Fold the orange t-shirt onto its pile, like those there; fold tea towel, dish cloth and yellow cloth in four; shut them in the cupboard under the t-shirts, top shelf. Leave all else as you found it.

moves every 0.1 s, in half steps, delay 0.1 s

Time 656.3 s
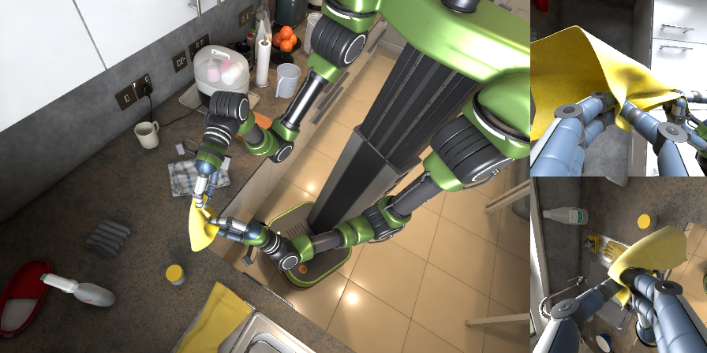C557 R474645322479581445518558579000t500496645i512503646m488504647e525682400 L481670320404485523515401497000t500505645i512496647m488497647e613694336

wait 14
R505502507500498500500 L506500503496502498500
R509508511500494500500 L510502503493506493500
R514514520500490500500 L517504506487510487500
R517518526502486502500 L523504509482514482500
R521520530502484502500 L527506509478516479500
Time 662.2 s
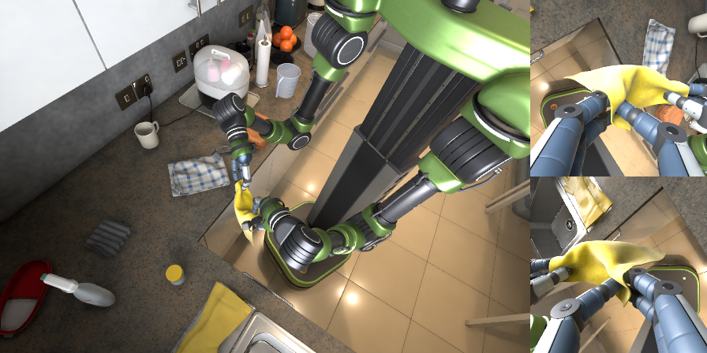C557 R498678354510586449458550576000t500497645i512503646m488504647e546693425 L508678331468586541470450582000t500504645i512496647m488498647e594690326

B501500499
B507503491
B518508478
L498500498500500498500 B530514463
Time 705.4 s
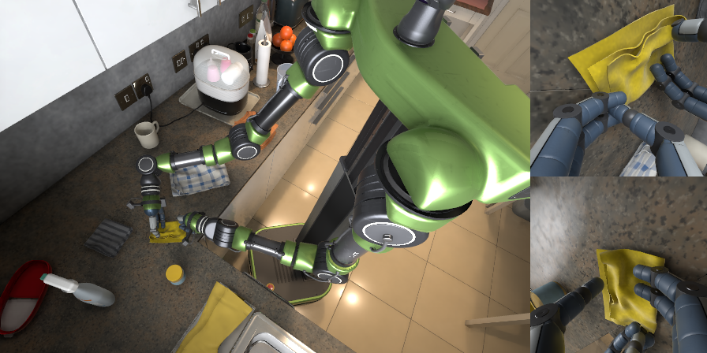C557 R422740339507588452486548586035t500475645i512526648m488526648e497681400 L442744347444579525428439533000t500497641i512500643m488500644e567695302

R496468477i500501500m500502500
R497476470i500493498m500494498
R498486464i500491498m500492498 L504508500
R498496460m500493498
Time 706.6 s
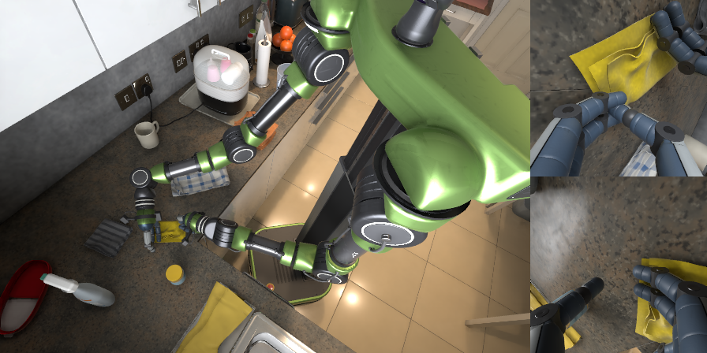C557 R421739325508587452486549586032t500475645i512524647m488524647e493678394 L442744347444579525428439533000t500497641i512500643m488500644e567695301

hold
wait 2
R500504500
R500508500
R500512500
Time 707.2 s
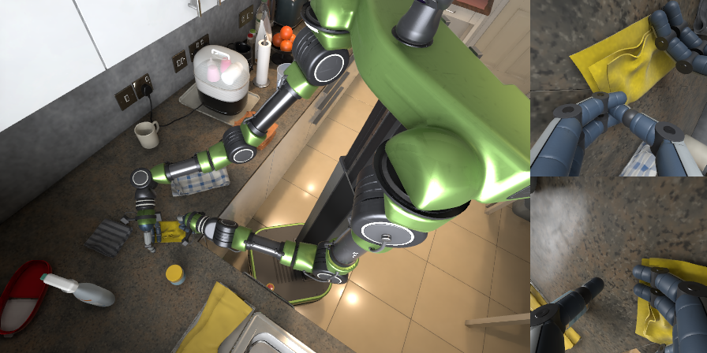C557 R421740325508587452486549586032t500475645i512524647m488524647e494678394 L442744347444579525428439533000t500497641i512500643m488500644e567695301

R502512502
R502512502
L504510500
Ri500503501m500503501
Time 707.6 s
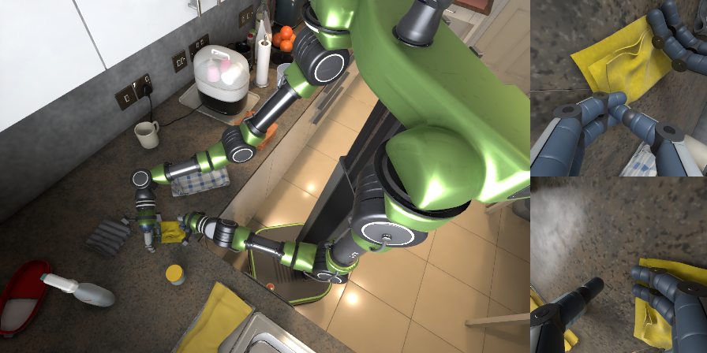C557 R421741326508587452486549586030t500475645i512522646m488521646e493677394 L442744347444579525428439533000t500497641i512500643m488500644e567695302

Rm500504501
Ri500505502m500505502
Rm500506502
Ri500506502
Ri500507502m500507502
hold
Ri500508502m500508502
hold
Ri500508502m500509502
Ri500509502
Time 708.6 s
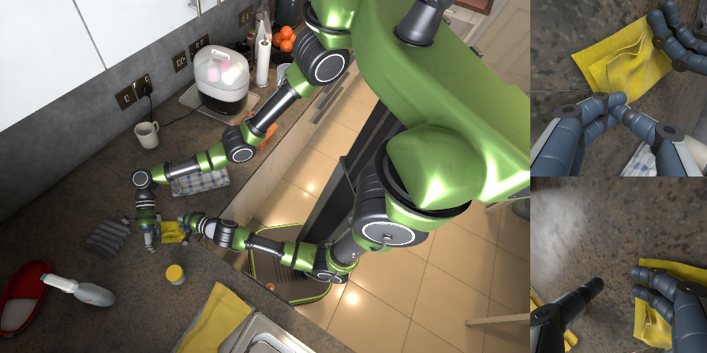C557 R421741325508587452486549586030t500475645i512522646m488522646e493677394 L442744347444579525428439533000t500497641i512500643m488500644e567695302

R502506500m500509502 L504506502t500483489i500512493m500515491
R504498500m500509502 L504500500t500496496i500502498m500504497
R504488502500500500500i500509502m500509502 L504488500t500514503i500487502m500487501
R505476509502500500500i500508502 L506476499500500500500t500522504i500481503m500480502
R506464515504502500500 L510464499t500522505i500479504m500479503
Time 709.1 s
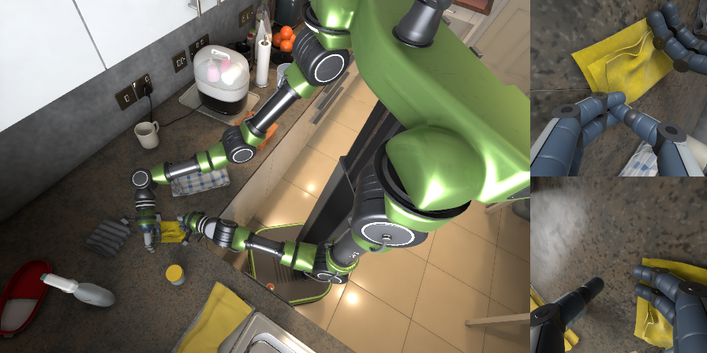C557 R421740325508587452486549586034t500475645i512526647m488526647e493678394 L442743347445579525428439533000t500500641i512498643m488498644e567695301

R510458523506504501500i500499500m500499500 L514460498i500481503m500486502
R513458530510506501500i500495499m500495499 L517462496i500489501m500493501
R512462534512506501500i500494499m500494499 L517466494i500499500m500499500
R512466536512508501500i500495499 L517470494i500503500
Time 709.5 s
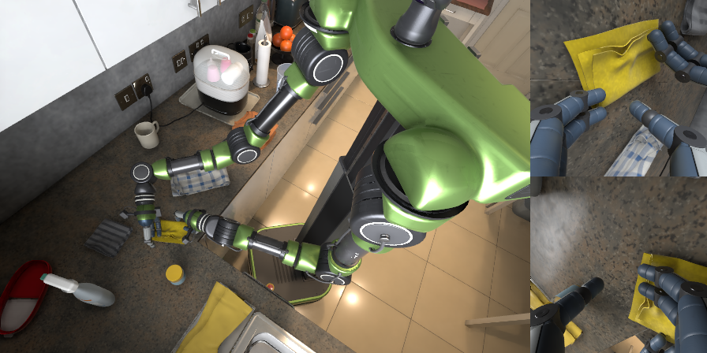C557 R422734329507589455488545588037t500475645i512529648m488529648e498681396 L444737346444579525428439533026t500521645i512476647m488479647e570695301

R510468537512508501500 L515470494i500504500
R512468540514508502500 L517472494
R512468540514508502500 L519472492
R512470538514508502500 L519474494
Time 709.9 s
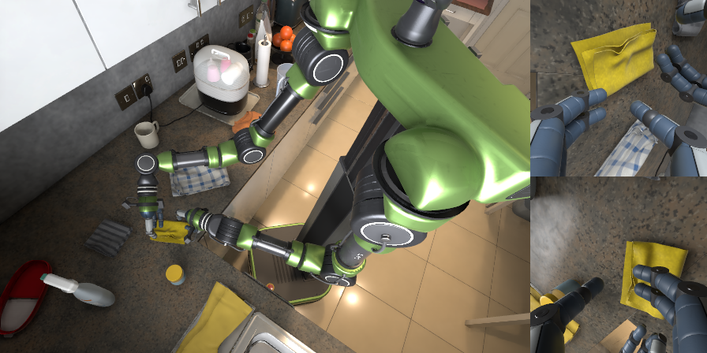C557 R424728336504592462492538592033t500475645i512524647m488525647e503684398 L447732345444579525428439533026t500522646i512479647m488479647e573694300

R511476529510506501500 L515478496
R508482521508504501500 L510484497
hold
hold
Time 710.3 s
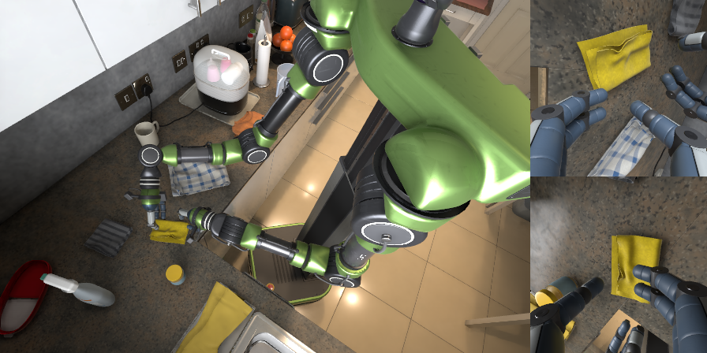C557 R425724341501595468496532595033t500475645i512524647m488525647e506686400 L449728344444579525428439533025t500522646i512479647m488479647e576694299

hold
hold
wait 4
R503494494494500503500 L507500495
R501488488487500507500 L511500487
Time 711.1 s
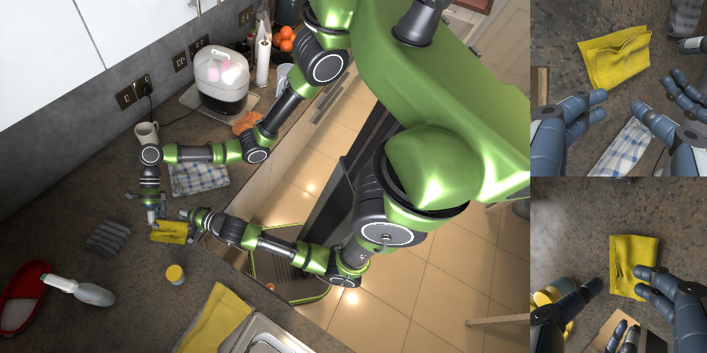C557 R425723342501595469496531595033t500475645i512524647m488525647e506686400 L449728344444579525428439533025t500522646i512479647m488479647e576694299

R502478480477500512500 L519500476498498500500
R501468476468500515500 L524498468
R501458476462502518500 L528498463496498500500
R498454478460504520500 L530498463
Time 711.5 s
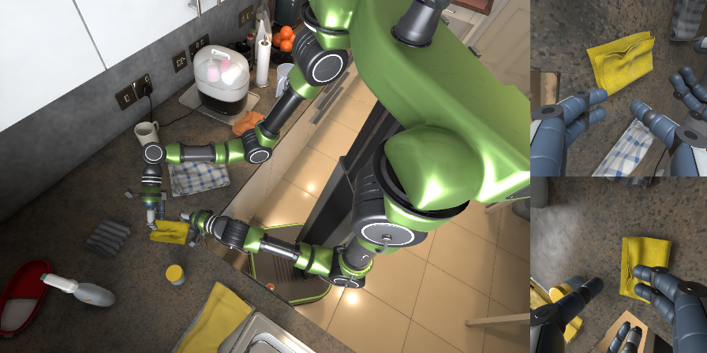C557 R425720339496591458494542591033t500475645i512524647m488525647e509687401 L452728340444579525428439533025t500522646i512479647m488479646e579693298

R498450482460506520500 L530498465496498500500
R498448486462508520500 L530496465
R497444492462508518500 L530494467498498500500
R496442496462510518500 L530494467498498502500
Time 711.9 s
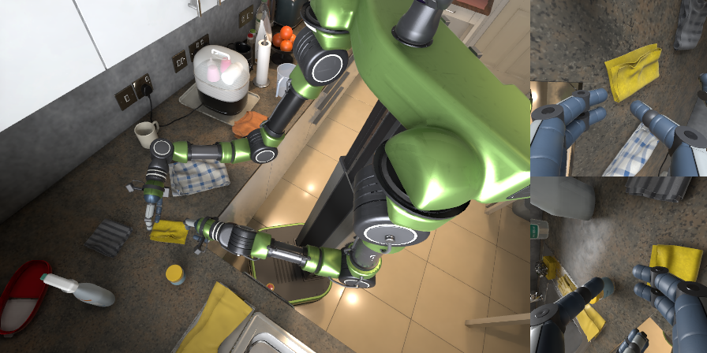C557 R424711335485577438490561578033t500475645i512524647m488525647e514689404 L457727334444580523427440533025t500522646i512479647m488479646e585692298

R496440502462512518500 L532494467498498502500
R495438508462514518500 L532492469498498502500
R494436513462516518500 L534490469498498502500
R496436520462518516500 L533488471498498502500
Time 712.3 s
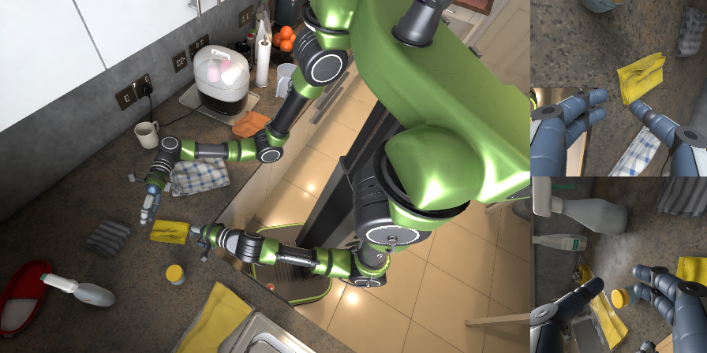C557 R423700334472558424487577563033t500475645i512524647m488525647e520691406 L462726328444580521427440533025t500522646i512479647m488479646e592690299

R495436526462520514500 L533488471498498502500
R495436532464522512500 L533488473498498502500
R494436538464524512500 L533486475498498502500
R493438542464524512500 L535486476498498504500
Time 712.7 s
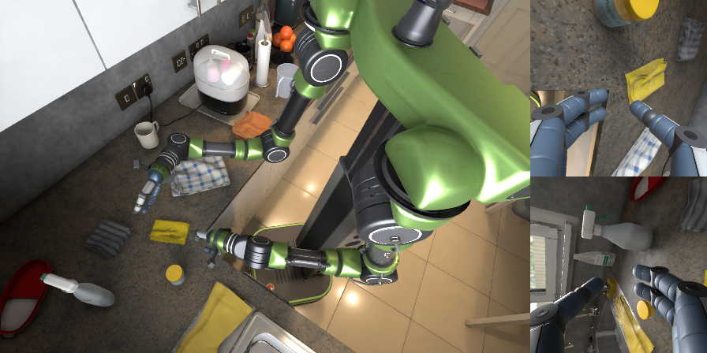C557 R421688338459537417487588546033t500475645i512524647m488525647e526693408 L468724322442579519428439533025t500522646i512479647m488479646e599688300

R495442550465526510500 L533482475498498504500
R496444556467526508500 L535482476498498504500
R497446562467528506500 L533478477498498504500
R497450566467528504500 L534478480497498506500
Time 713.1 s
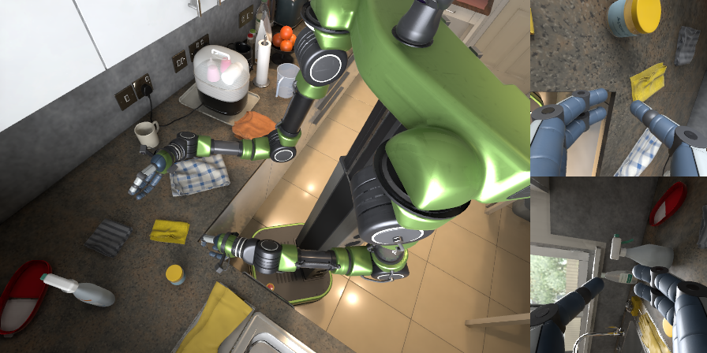C557 R419677346444516419487595528033t500475645i512524647m488525647e533694409 L473721318441578518428438533025t500522646i512479647m488479646e605685302

R496454570468530502500 L532476479497498506500
R498460576468530500500 L534474480499498506500
R501466579468532498500 L532472481499496506500
R503472579470530497500 L534472484499496506500
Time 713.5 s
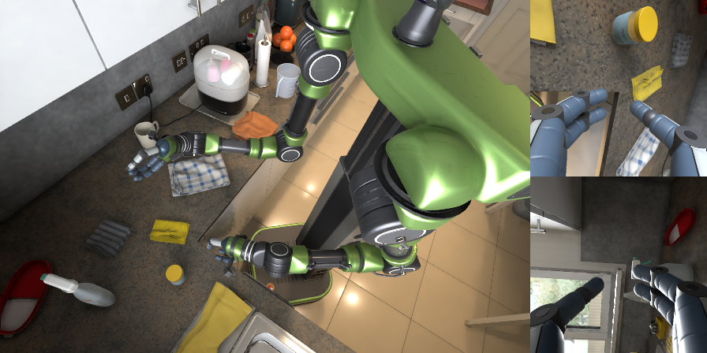C557 R418669359430500428489599511033t500475645i512524647m488525647e540695411 L479717314438577516430437533025t500522646i512479647m488479646e612682306

R503480569474526495500 L528476487497498506500
R502486553482520496500 L521480488497498506500
R503492530488512497500
L504494496
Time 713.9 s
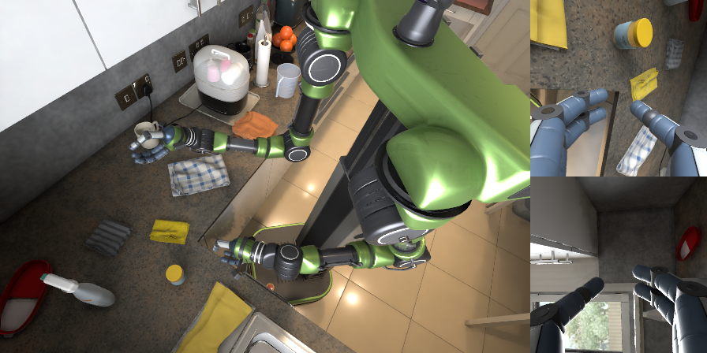C557 R418664372420492441492600497033t500475645i512524647m488525647e547695411 L484713312435575514432434532025t500522646i512479647m488479646e617678310

hold
hold
hold
hold
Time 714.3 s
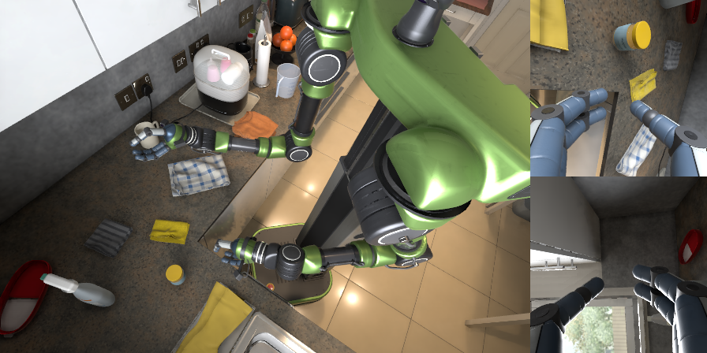C557 R418664374418491443493600495033t500475645i512524647m488525647e548695411 L484712311434574514432434532025t500522646i512479647m488479646e618677310

hold
hold
L502500498
hold
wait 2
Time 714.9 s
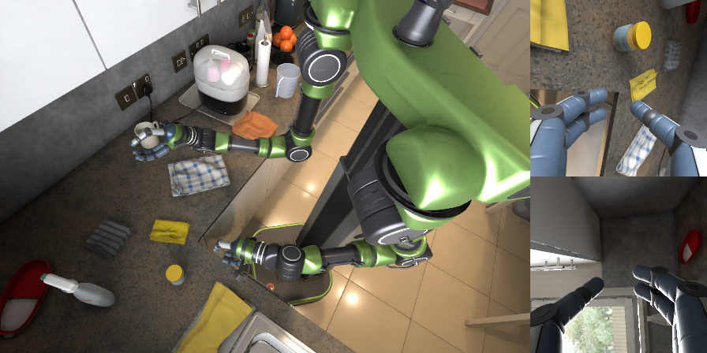C557 R418664373418491443493600495033t500475645i512524647m488525647e548695411 L484712311434574514432434532025t500522646i512479647m488479646e618677311

hold
B496499495
B489499486
B481498475
B473497465
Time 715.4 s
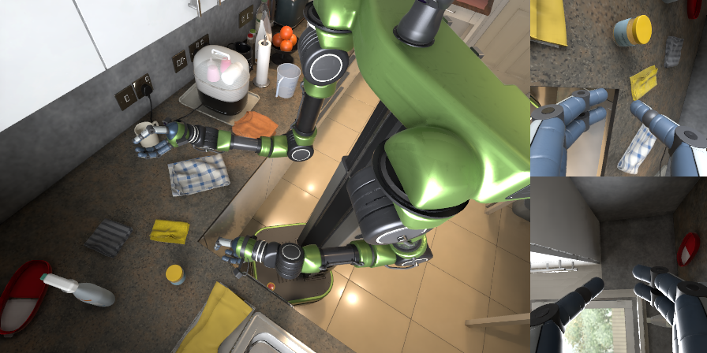C557 R420664378417492445493600495033t500475645i512524647m488525647e551695412 L485713314435574516433434534025t500522646i512479647m488479646e619677311

B466496455
B459496446
B454496439
L500500500 B449496432
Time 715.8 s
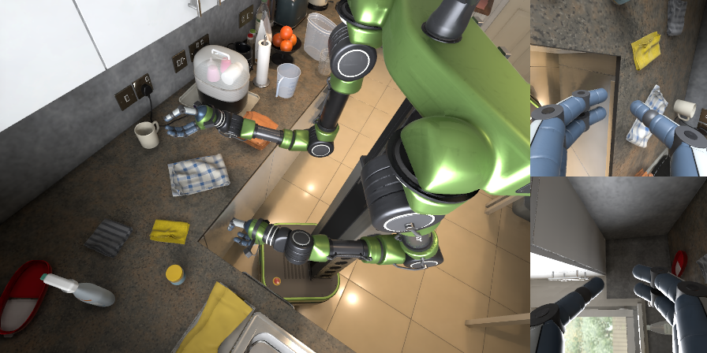C557 R440664404410491458492600496033t500475645i512524647m488525647e571695418 L495712331438574525438434543025t500522646i512479647m488479646e626677309

B445496427
B441495423
B439495420
B438496418
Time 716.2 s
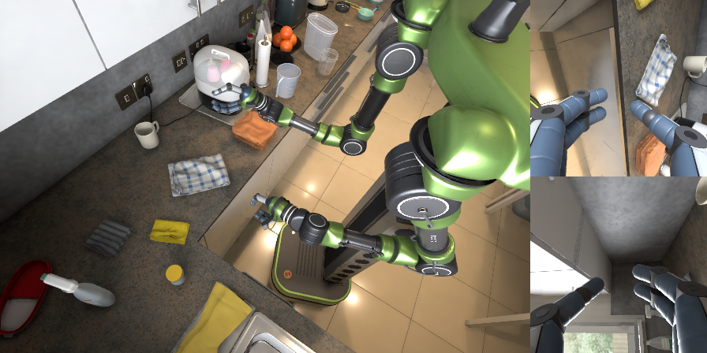C557 R476664438403491478492600498033t500475645i512524647m488525647e606695423 L514712354445574538449434556025t500522646i512479647m488479646e636677304

B438496418
B439496420
B442496423
B445496427
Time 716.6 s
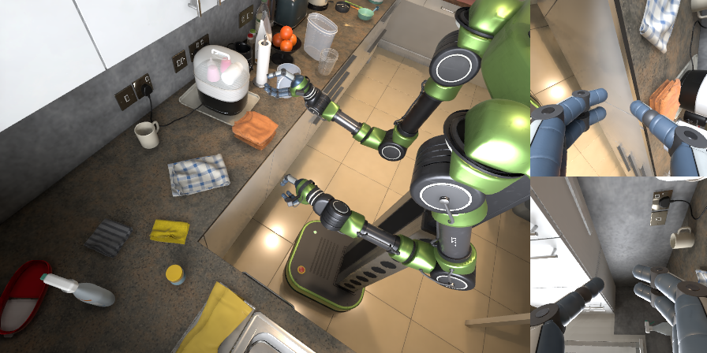C557 R524664464400491502491600500033t500475645i512524647m488525647e646695419 L541712374455574550464434566025t500522646i512479647m488479646e647678296

B449496432
B454496439
B460496447
B466496456
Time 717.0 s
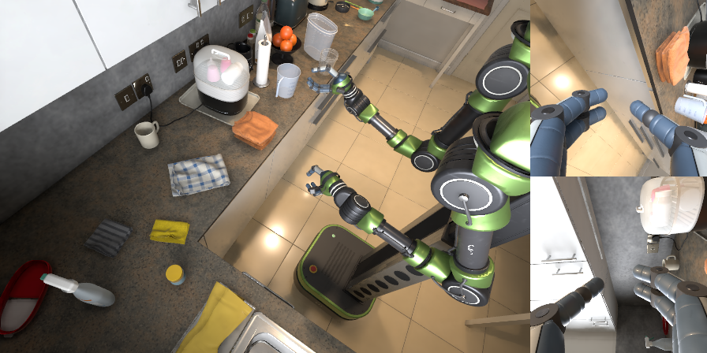C557 R566664476403491521491600502033t500475645i512524647m488525647e678695408 L565712385465574557478434572025t500522646i512479647m488479646e654678287

B474497465
B482498475
B489499485
hold
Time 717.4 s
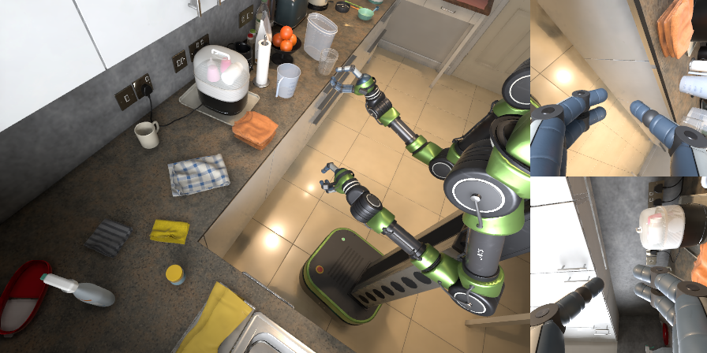C557 R587664479405491531491600502033t500475645i512524647m488525647e694695399 L577712388471574561485434573025t500522646i512479647m488479646e657678282

hold
hold
hold
hold
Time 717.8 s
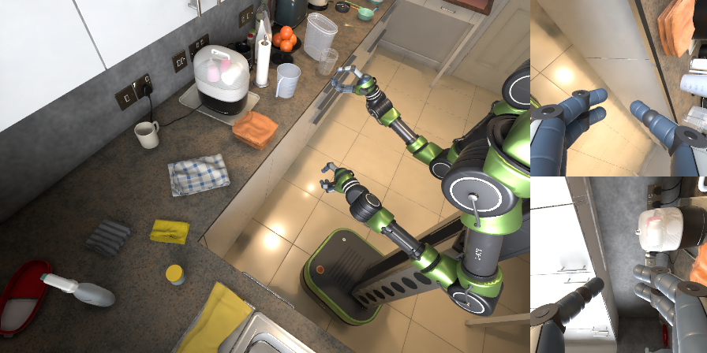C557 R586664480405491531492600502033t500475645i512524647m488525647e695695398 L577712389472574561485434574025t500522646i512479647m488479646e657678282

hold
Rt500483500i500489500m500488500
Rt500469501i500481493m500481493
Rt500477502i500481493m500481493
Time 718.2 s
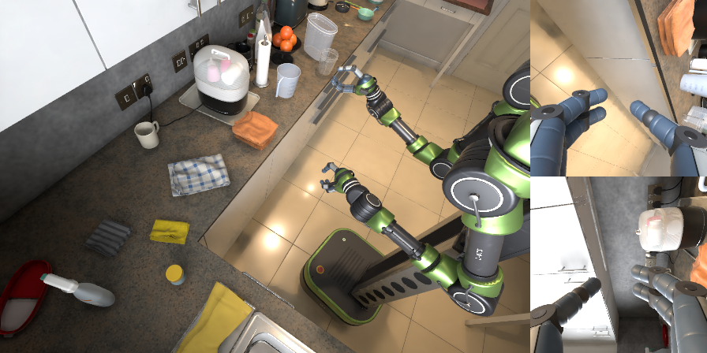C557 R587664479405491531491600502036t500466646i512519647m488519647e695695398 L577712389471574561485434574025t500522646i512479647m488479646e657678282

Rt500485502i500481492m500481492
Rt500490501i500483491m500483491
Rt500489500
Rt500488500
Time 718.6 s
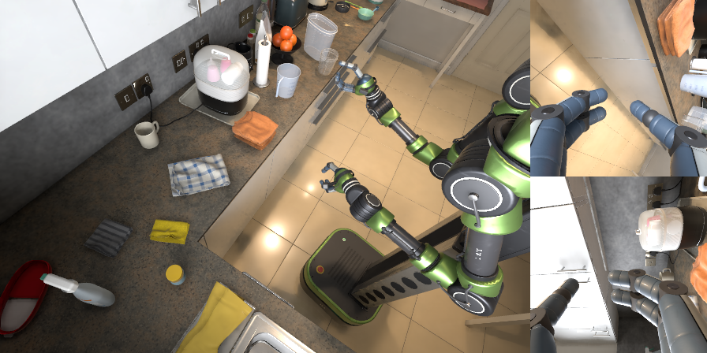C557 R587664480405491531491600502036t500443648i512496636m488496636e695695398 L577712389472574561485434574025t500522646i512479647m488479646e657678282

Rt500489499i500498498
Rt500489498m500499499
Rt500491497
Rt500494498
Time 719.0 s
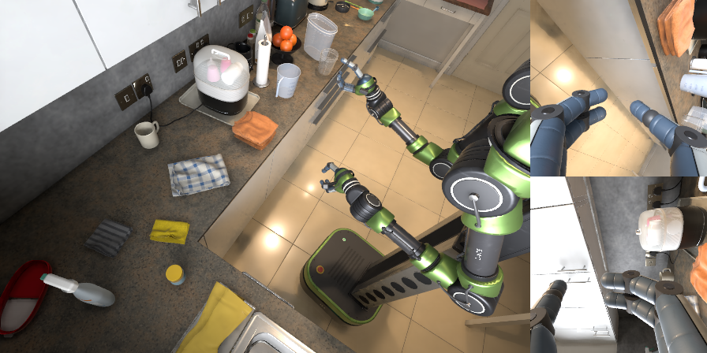C557 R587664479405491531491600502046t500429647i512492633m488492633e695695398 L577712389472574561485434574025t500522646i512479647m488479646e657678282

hold
Rt500499500
Rt500494498
Rt500482490
hold
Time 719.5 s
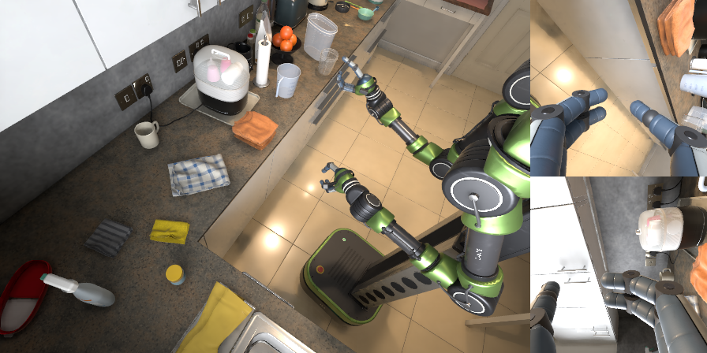C557 R587664479405491531491600502054t500421644i512492633m488492633e695695398 L577712389472574561485434574025t500522646i512479647m488479646e657678282

hold
hold
hold
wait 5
R500504498 L500506498
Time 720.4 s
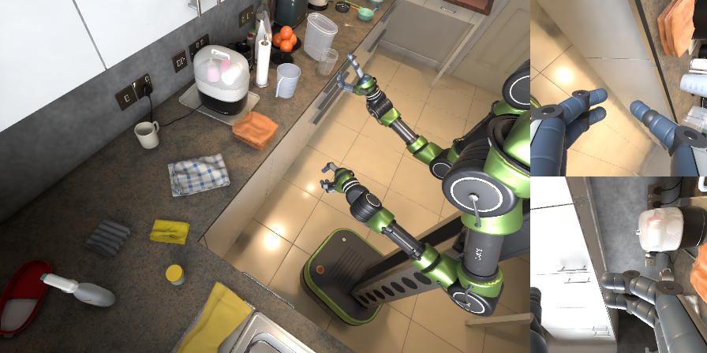C557 R587664479405491531491600502068t500407635i512492633m488492633e695695398 L577712389472574561485434574025t500522646i512479647m488479646e657678282

R500512498e500514500 L500512498e500514500
R502522498e500524500 L502522500e500524500
R502530500e500534500 L502528500e498534498
R502534500e500538500 L500534500e500538500
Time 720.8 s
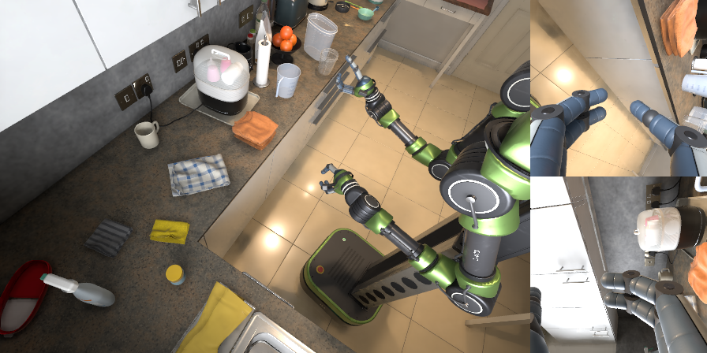C557 R587667479405491531491600502068t500407635i512492633m488492633e695697398 L577715389472574561485434574025t500522646i512479647m488479646e657679282

R500542500e500544500 L500542498e500544500
R500550498e500548500 L500550498e500548500
R500556498e500550500 L502558498e500550500
R502560498e500550498 L502562498e500550500
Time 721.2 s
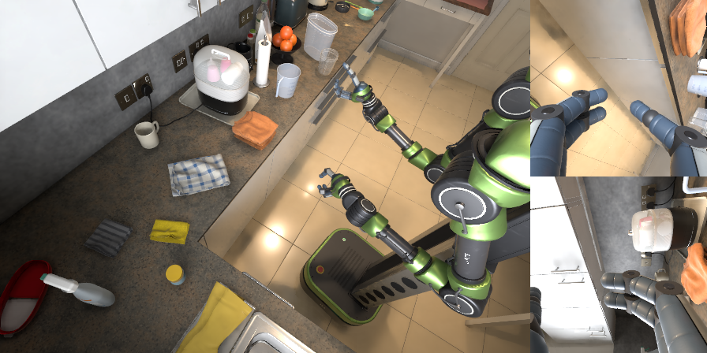C557 R587675480405491531491600502068t500407635i512492633m488492633e695704398 L577723389471574561485434574025t500522646i512479647m488479646e657687282

R502558498e500550500 L500558498e500550500
R502552498e500550500 L500552500e500550500
R500548498e500550500 L500548500e500550500
R500546500e500550500 L502548500e500550500
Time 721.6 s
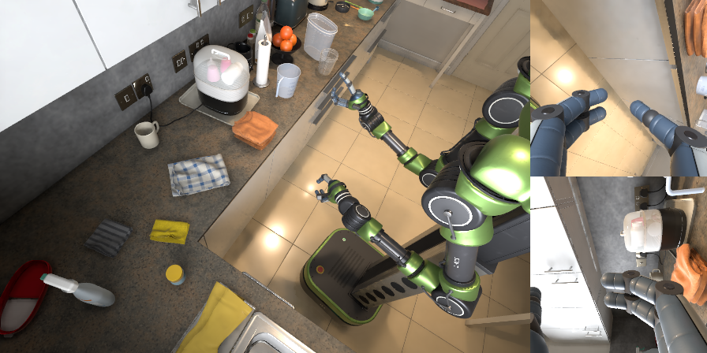C557 R587685479405491531491600502068t500407635i512492633m488492633e695713398 L577733389471574561485434574025t500522646i512479647m488479646e657696282

R500548500e500550500 L502548498e500550500
R502550500e500550500 L502550498e500550500
R502548498e500550500 L500548498e500550500
R502550498e500550500 L500550500e500550500
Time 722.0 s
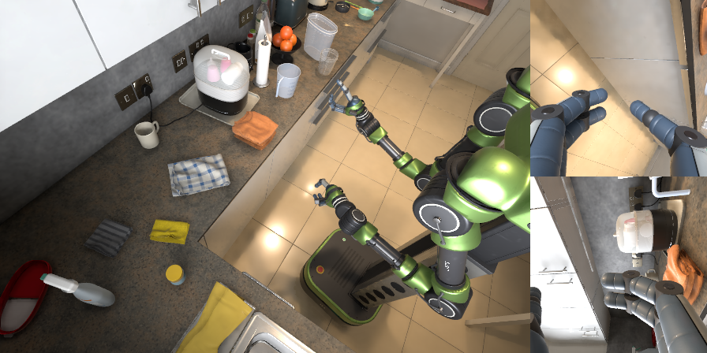C557 R587694480405491531491600502068t500407635i512492633m488492633e695722398 L577742389472574561485434574025t500522646i512479647m488479646e657705282

R500548498e500550500 L500548500e500550500
R500548498e500550500 L500548500e500550500
R500546498e500550500 L500546498e500550500
R502548500e500550500 L500550498e500550500
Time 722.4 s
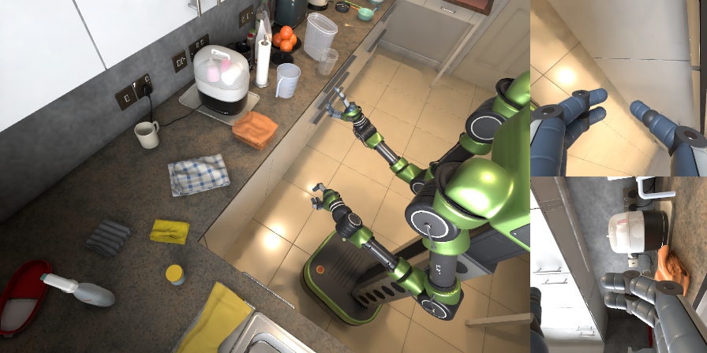C557 R587703479405491531491600502068t500407635i512492633m488492633e695731398 L577751389472574561485434574025t500522646i512479647m488479646e657714282

R502548500e500550500 L502550498e500550500
R502548500e500550500 L502550498e500550500
R500548498e500550500 L502548500e500550500
R500548498e500550500 L500548500e500550500
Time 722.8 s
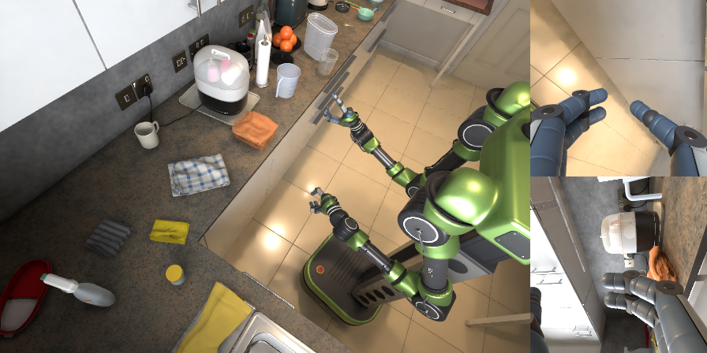C557 R587712480405491531491600502068t500407635i512492633m488492633e695740398 L577760389472574561485434574025t500522646i512479647m488479646e657723282

R500548498e500550500 L500548500e500550500
R500550498e500550500 L500550498e500550500
R500550498e500550500 L502550498e500550500
R502548500e500550500 L502550498e500550500
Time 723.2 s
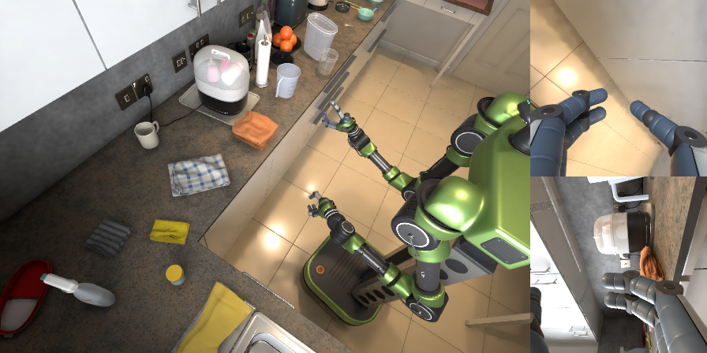C557 R587721479405491531491600502068t500407635i512492633m488492633e695749398 L577769389471574561485434574025t500522646i512479647m488479646e657732282

R502550500e500550500 L500550500e500550500
R502548500e500550500 L500548500e500550500
R500548498e500550500 L500548500e500550500
R500548498e500550500 L502548498e500550500
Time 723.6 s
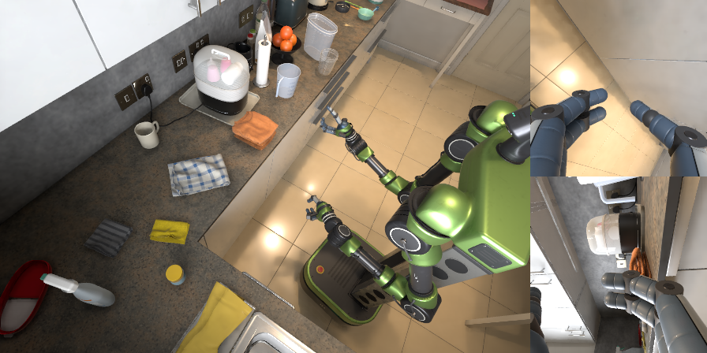C557 R587730480405491531491600502068t500407635i512492633m488492633e695758398 L577778389472574561485434574025t500522646i512479647m488479646e657740282

R500550498e500550500 L502550498e500550500
R502550500e500550500 L500550498e500550500
R502550500e500550500 L500550500e500550500
R500548500e500550500 L500548500e500550500
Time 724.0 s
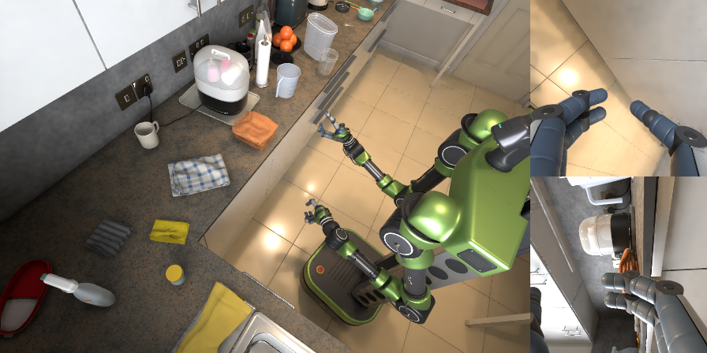C557 R587739479405491531491600502068t500407635i512492633m488492633e695766398 L577787389471574561485434574025t500522646i512479647m488479646e657749282

R500548498e500550500 L500550500e500550500
R500546498e500550500 L500548500e500550500
R502548498e500550500 L500550498e500550500
R500548500e500550500 L502548498e500550500
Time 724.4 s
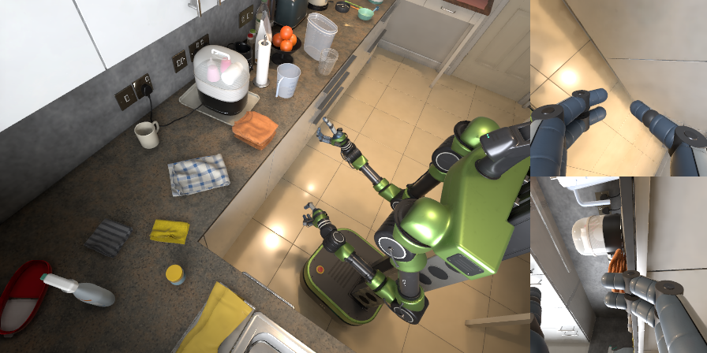C557 R587747479405491531491600502068t500407635i512492633m488492633e695775398 L577796389472574561485434574025t500522646i512479647m488479646e657758282

R500550500e500550500 L502548498e500550500
R500548500e500550500 L502548500e500550500
R502546498e500550500 L500548500e500550500
R502542498e500550500 L500544500e500550500
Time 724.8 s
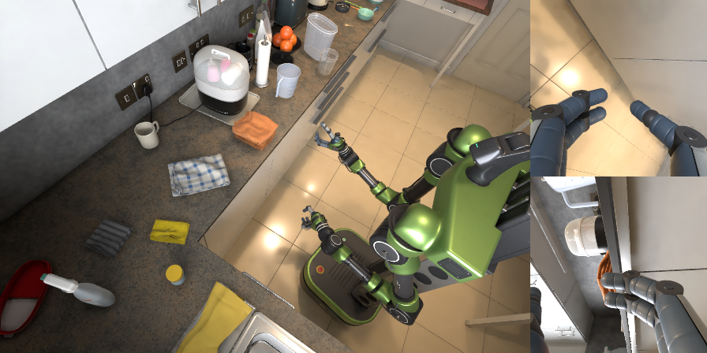C557 R587756479405491531491600502068t500407635i512492633m488492633e695784398 L577805389472574561485434574025t500522646i512479647m488479646e657767282

R502536498e500550500 L500536500e500550500
R500530500e500540502 L500528500e500540500
R500522500e500528502 L500520498e500526500
Re500514500 L500512498e500514500
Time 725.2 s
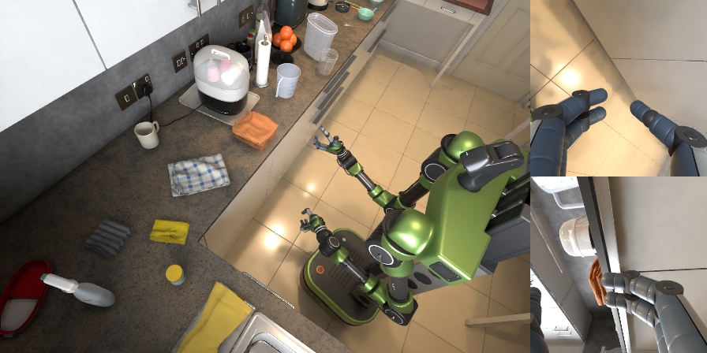C557 R587763479405491531491600502068t500407635i512492633m488492633e695793398 L577811389472574561485434574025t500522646i512479647m488479646e657776282

hold
hold
hold
R492502503
R481502510500502500500
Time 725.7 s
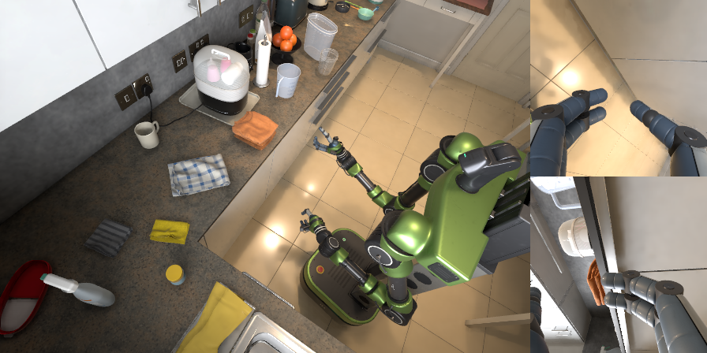C557 R587764479405491531491600502068t500407635i512492633m488492633e695795398 L577812389471574561485434574025t500522646i512479647m488479646e657778282

R464502518500504498500
R453502523
R445502526500504498500
R443502528498504498500
